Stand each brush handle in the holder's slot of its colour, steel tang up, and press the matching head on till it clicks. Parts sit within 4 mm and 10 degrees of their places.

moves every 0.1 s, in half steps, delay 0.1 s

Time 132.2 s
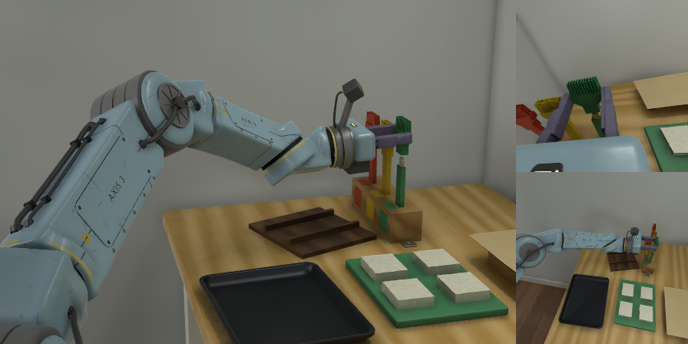C518 R556590571597494523523498403042e463563497

R500510500
R502510499
R500510500e505500497
hold
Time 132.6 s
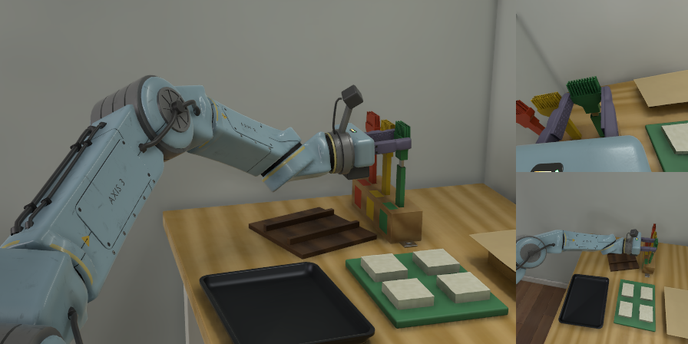C518 R556592572597493523523499403042e463565497

hold
hold
R500508500
R500514500
R500518500
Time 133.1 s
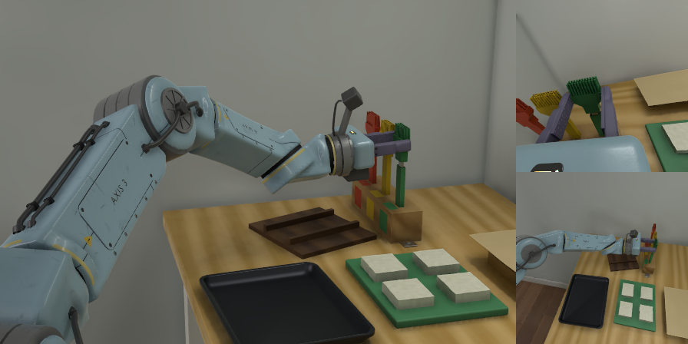C518 R556593571597493523523499403042e463565497

R500516500
R500512500
hold
hold
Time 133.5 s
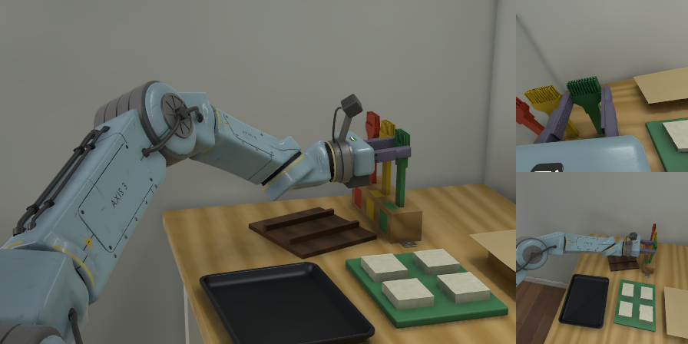C518 R556595571597493523523499403042e463566498

R500500500
R500492500
R498486501
R500484500
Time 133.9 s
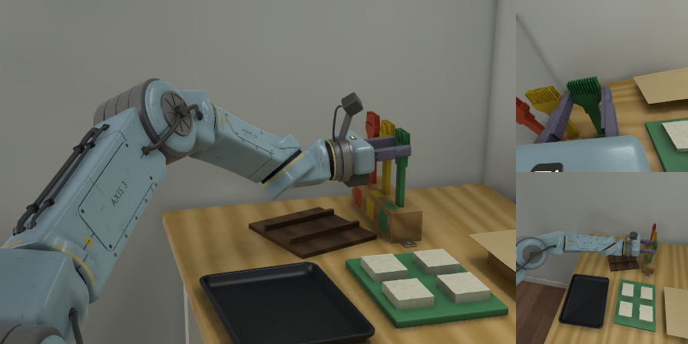C518 R556595571597493523523499403042e463566498

R500490500
hold
R500498500
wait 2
R500508500
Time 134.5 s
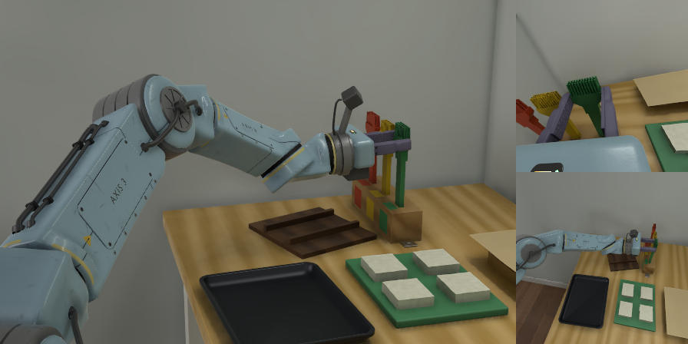C518 R556593571597493523523499403042e463564497

R500514500
R500514500
R500508500500500500510
R500504500500500500505
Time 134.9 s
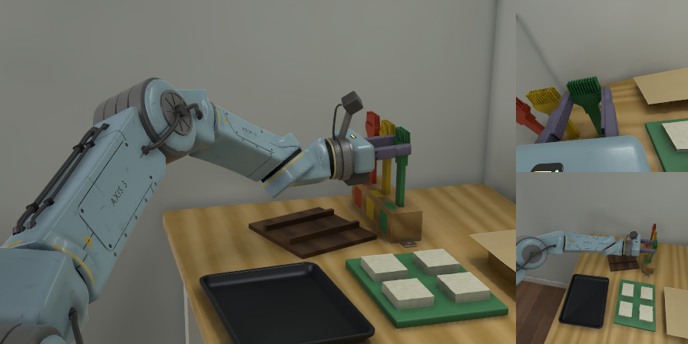C518 R556595571597493523523499403042e463566498

hold
hold
hold
R499500498
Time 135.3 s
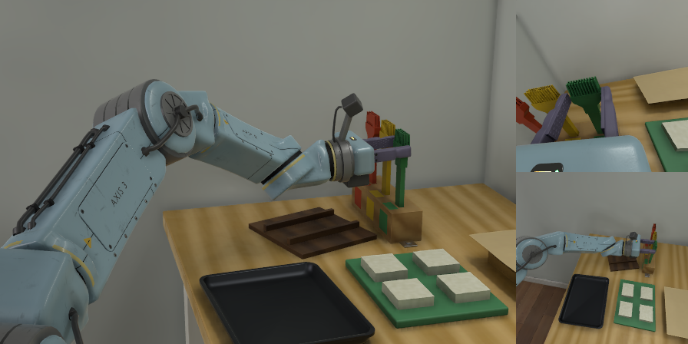C518 R556595571597493523523499403047e463566498

R501500497
R501500497
hold
hold
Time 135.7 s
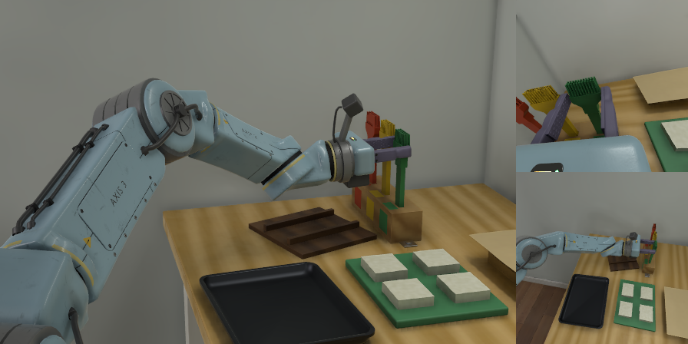C518 R556595571597493523523499403047e463566498

hold
hold
hold
R489498498
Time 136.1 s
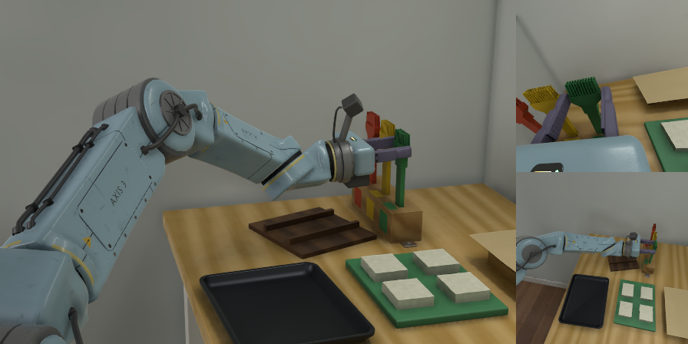C518 R556595571597493523523499403047e463566498

R475496495
R457490492
R445486488500500500506
R441474486
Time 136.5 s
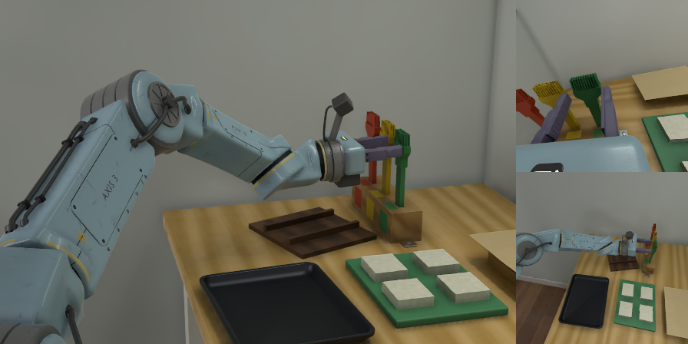C518 R551595570597493523523499403047e458562497

R446466487501500502523
R460470490
R473480496
R489490498
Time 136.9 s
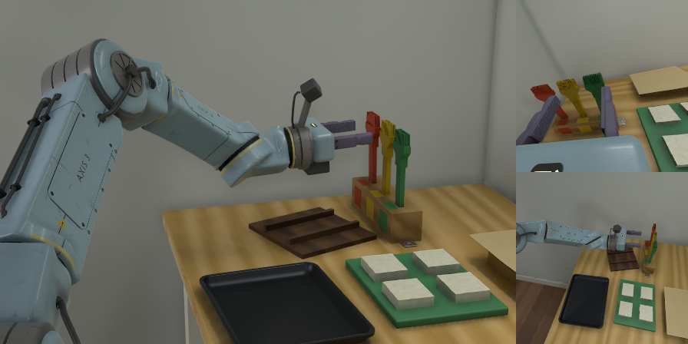C518 R539588567597494523523499403072e448552495

hold
R500500500
hold
hold
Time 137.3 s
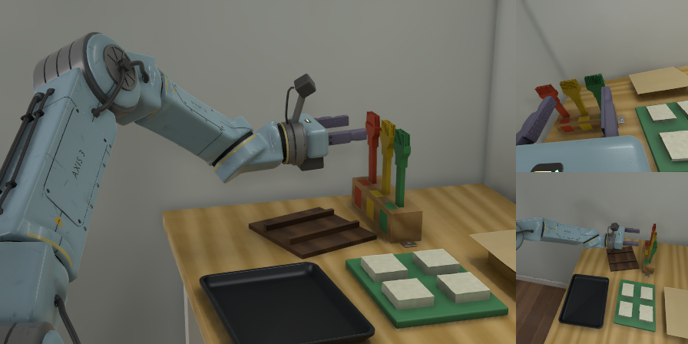C518 R538587567597494523523499403072e448552494

hold
hold
hold
hold
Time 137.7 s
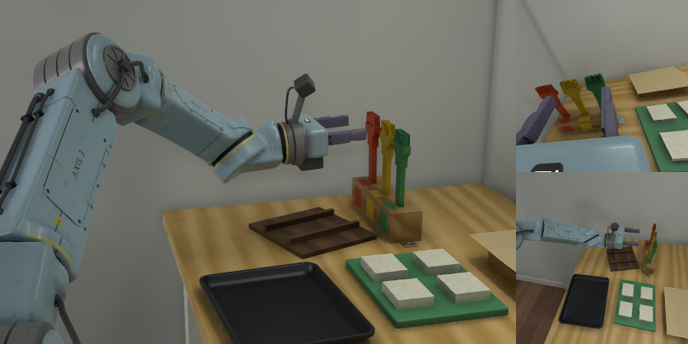C518 R538587567597494523523499403072e448552494

hold
hold
hold
hold
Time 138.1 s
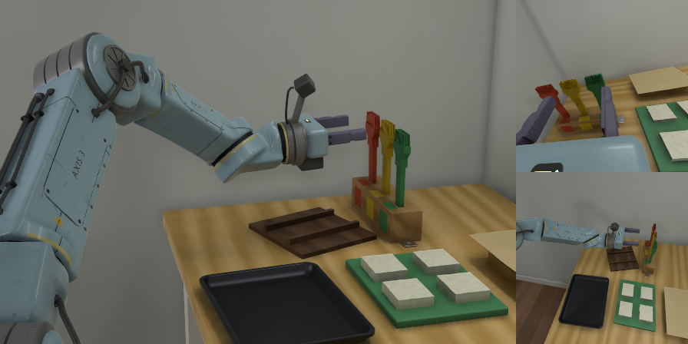C518 R538587567597494523523499403072e448552494

hold
hold
hold
hold
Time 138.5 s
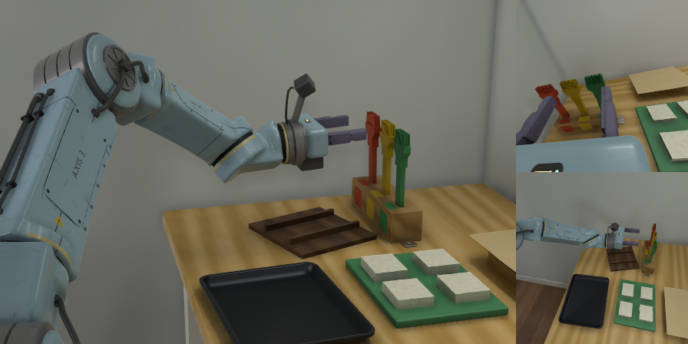C518 R538587567597494523523499403072e448552494

hold
hold
hold
hold
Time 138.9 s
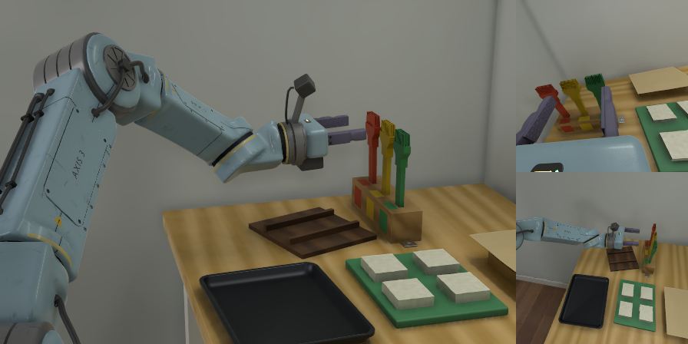C518 R538587567597494523523499403072e448552494

done
